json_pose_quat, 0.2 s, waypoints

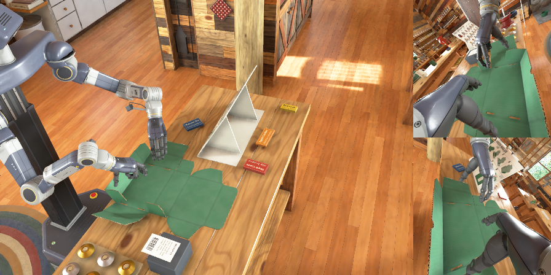R 548 -70 118, -1 0 -100, 61 79 -1, 96, tips 16 -12 123, 24 104 125, 6 106 126, -10 40 66, -22 39 59. L 556 111 115, 0 -15 -99, -57 81 -13, 96, tips 15 12 123, 21 -106 124, 4 -106 125, -13 -107 122, -28 -104 102. Base. Camera 1314 -792 1169, -36 66 -66, 91 41 -9
{"right": {"position": [0.548, -0.070, 0.118], "rotation": [0.003, -0.321, -0.947, 0.004], "gripper": 0.096, "thumb": [0.016, -0.012, 0.123], "index": [0.024, 0.104, 0.125], "middle": [0.006, 0.106, 0.126], "ring": [-0.010, 0.040, 0.066], "little": [-0.022, 0.039, 0.059]}, "left": {"position": [0.556, 0.111, 0.115], "rotation": [0.023, 0.298, -0.951, 0.074], "gripper": 0.096, "thumb": [0.015, 0.012, 0.123], "index": [0.021, -0.106, 0.124], "middle": [0.004, -0.106, 0.125], "ring": [-0.013, -0.107, 0.122], "little": [-0.028, -0.104, 0.102]}, "base": [0.000, 0.000, 0.000]}

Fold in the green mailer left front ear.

{"right": {"position": [0.548, -0.056, 0.071], "rotation": [0.003, -0.325, -0.946, 0.010], "index": [0.024, 0.106, 0.125], "middle": [0.006, 0.106, 0.125], "ring": [-0.010, 0.040, 0.067], "little": [-0.021, 0.039, 0.060]}, "left": {"position": [0.537, 0.135, 0.122], "rotation": [0.032, 0.416, -0.903, 0.101], "thumb": [0.015, 0.013, 0.123]}}
